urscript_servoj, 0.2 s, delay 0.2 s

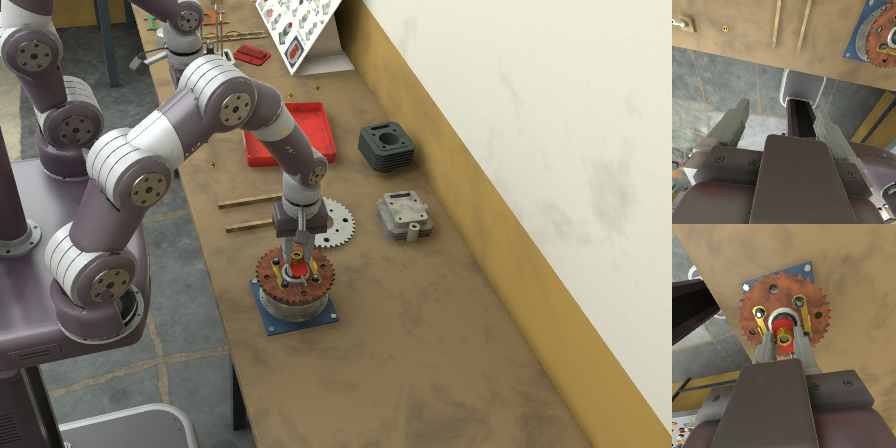R joints -21 30 22 97 1 32 -64, 429 -43 142, -1 0 -100, 100 -9 -1, 28. L joints 8 -15 14 132 0 49 -8, 279 220 307, 1 0 -100, 0 -100 0, 94. Torso joints 794. Base. Camera 87 -997 1199, 29 66 -69, 94 -32 9
servoj([-0.3726, 0.5169, 0.3796, 1.6852, 0.0103, 0.5651, -1.1143]) # right
rq_move(179) # right
servoj([0.1359, -0.2632, 0.2425, 2.2956, -0.0039, 0.8594, -0.1343]) # left
rq_move(0) # left
set_torso([0.794])
set_base([0.000, 0.000, 0.0000])

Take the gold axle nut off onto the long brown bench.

servoj([-0.3714, 0.5095, 0.3865, 1.6873, 0.0143, 0.5574, -0.2242]) # right
set_base([0.000, 0.000, 0.0001])
